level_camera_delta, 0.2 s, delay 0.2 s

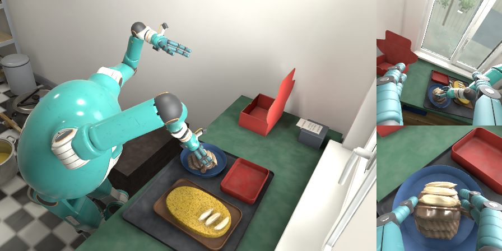R 127 930 988, 59 79 16, 29 -3 -96, 83, tips 0 -51 146, 12 47 147, -12 50 147. L -3 576 1246, 82 18 -54, -46 -34 -82, 126, tips 0 75 145, 12 -74 147, -12 -74 147. Base. Camera 986, 4 62 79, 100 -6 0

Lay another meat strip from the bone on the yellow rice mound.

R500481499500500500484t500502500i500499500m500496500 B500500500
